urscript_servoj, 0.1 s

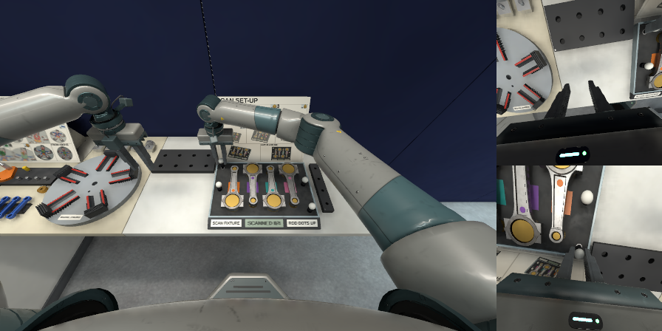R joints 78 -3 -85 70 -104 91 72, 623 123 45, 0 -1 -100, 0 100 -1, 23. L joints 88 66 -84 119 91 -94 -127, 504 373 153, 0 0 -100, 0 -100 0, 46. Torso joints 701. Base. Head 0 50. Camera 132 2 602, 64 0 -77, 0 -100 0
servoj([1.3569, -0.0480, -1.4876, 1.2260, -1.8094, 1.5952, 1.2636]) # right
rq_move(209) # right
servoj([1.5276, 1.1604, -1.4643, 2.0831, 1.5844, -1.6363, -2.2189]) # left
rq_move(163) # left
set_torso([0.701])
set_base([0.000, 0.000, 0.0000])
set_head([0.0014, 0.8711])

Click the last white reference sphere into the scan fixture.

servoj([1.3521, -0.0432, -1.4869, 1.2249, -1.8127, 1.5832, 1.2566]) # right
rq_move(255) # right
servoj([1.5274, 1.1597, -1.4644, 2.0812, 1.5847, -1.6364, -2.2204]) # left
set_base([0.000, 0.000, -0.0002])
set_head([-0.0013, 0.8716])
